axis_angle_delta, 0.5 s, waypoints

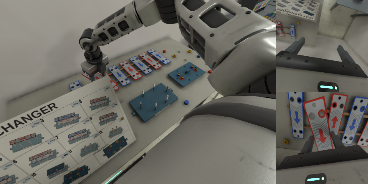R 550 -126 922, 17 6 -98, 34 -94 0, 57. L 411 368 1352, 0 0 -100, 0 100 0, 110. Base. Head -36 52. Camera 101 -44 1333, 50 -36 -79, -59 -81 0

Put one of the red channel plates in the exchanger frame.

right position: -10.9 -8.8 1.7; rotation: 0.00 0.01 1.00 34.8; gripper: 4.7
left position: 0.0 0.0 0.0; rotation: 0.71 -0.69 -0.12 0.1
base: 0.0 0.0 0.0
